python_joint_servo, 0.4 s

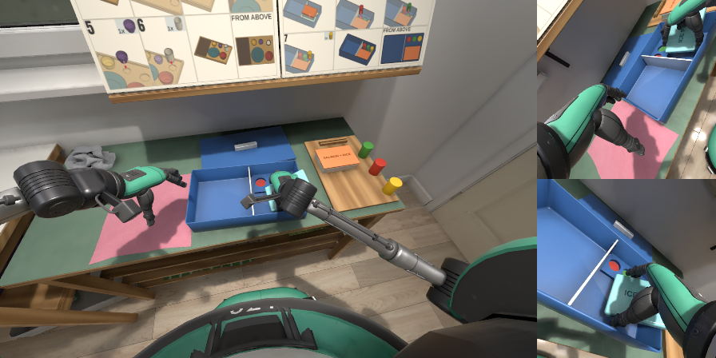R joints 14 32 -46 122 -4 -78 54, 415 -87 49, 7 -1 -100, 100 1 7, 93, tips 15 -2 126, 25 106 124, 5 106 126, -10 43 56, -22 42 51. L joints 28 81 -43 136 52 -49 30, 384 202 144, 0 0 -100, -87 50 0, 96, tips 15 12 123, 21 -106 124, 4 -106 125, -13 -107 122, -28 -104 102. Torso joints 282. Base. Head -8 49. Camera 113 -11 567, 58 -9 -81, -14 -99 1
right.servo_j([0.248, 0.562, -0.798, 2.125, -0.062, -1.361, 0.936])
right.gripper.move(0.093)
right.move_thumb(0.015, -0.002, 0.126)
right.move_index(0.025, 0.106, 0.124)
right.move_middle(0.005, 0.106, 0.126)
right.move_ring(-0.010, 0.043, 0.056)
right.move_little(-0.022, 0.042, 0.051)
left.servo_j([0.487, 1.412, -0.748, 2.375, 0.912, -0.862, 0.523])
left.gripper.move(0.096)
left.move_thumb(0.015, 0.012, 0.123)
left.move_index(0.021, -0.106, 0.124)
left.move_middle(0.004, -0.106, 0.125)
left.move_ring(-0.013, -0.107, 0.122)
left.move_little(-0.028, -0.104, 0.102)
torso.move(0.282)
base.move(0.000, 0.000, 0.000)
head.move(-0.140, 0.856)

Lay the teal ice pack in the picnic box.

right.servo_j([0.357, 0.501, -0.847, 2.124, -0.068, -1.558, 0.823])
right.gripper.move(0.077)
right.move_thumb(0.015, 0.000, 0.125)
right.move_index(0.025, 0.104, 0.125)
right.move_middle(0.005, 0.103, 0.126)
right.move_little(-0.021, 0.041, 0.051)
left.servo_j([0.486, 1.411, -0.749, 2.374, 0.911, -0.862, 0.522])
head.move(-0.142, 0.853)
